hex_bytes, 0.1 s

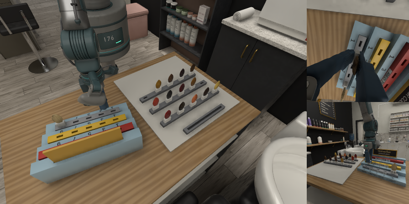R -180 460 377, 0 100 1, 41 0 -91, 11. Base. Camera 551, 1 76 65, 100 -2 0

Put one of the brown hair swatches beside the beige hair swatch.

6DC80681B7F67FF822E87800800800
